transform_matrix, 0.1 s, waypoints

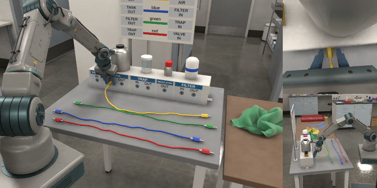R 678 189 898, 40 10 -91, 24 -97 -1, 34. Base. Camera -238 -601 1450, 75 48 -46, 54 -84 1
matrix: 0.886 0.238 0.398 0.678 0.214 -0.971 0.104 0.189 0.411 -0.007 -0.912 0.898; gripper: 0.034
base: 0.000 0.000 0.000

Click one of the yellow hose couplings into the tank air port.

matrix: 0.884 0.236 0.403 0.678 0.214 -0.972 0.100 0.188 0.416 -0.002 -0.910 0.899; gripper: 0.036
